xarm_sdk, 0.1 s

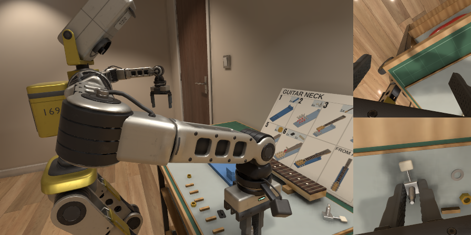R 316 -522 28, -1 0 -100, -100 0 1, 19. L 437 348 164, 0 0 -100, 60 -80 0, 110. Base. Camera 42 -797 402, 38 89 -26, 91 -41 -8
right.set_servo_cartesian([315.8, -521.6, 27.8, 179.6, 0.0, -90.2])
right.set_gripper_position(146)
left.set_servo_cartesian([437.1, 347.7, 163.7, 179.9, 0.2, 36.9])
left.set_gripper_position(850)
base.move(0.0, 0.0, 0.0)

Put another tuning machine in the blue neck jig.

right.set_servo_cartesian([316.6, -520.8, 48.1, 179.7, -0.1, -90.1])
right.set_gripper_position(0)
left.set_servo_cartesian([437.0, 347.8, 163.7, 179.9, 0.2, 36.9])
